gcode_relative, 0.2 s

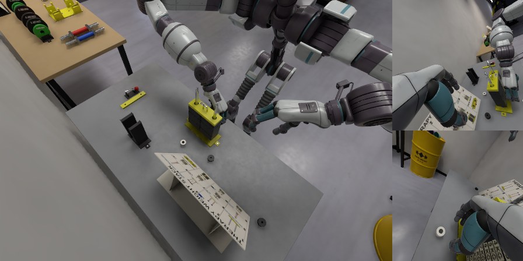R 490 13 82, 1 0 -100, 27 96 0, 50, tips 22 23 153, 34 94 155, 9 93 154. L 596 266 386, 18 -24 -95, -58 76 -30, 66, tips 22 -15 153, 30 -101 154, 5 -102 155. Base. Camera 983 300 881, -38 -33 -87, -70 72 3

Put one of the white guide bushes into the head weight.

T1 G91 G1 X-20.0 Y5.2 Z-10.0
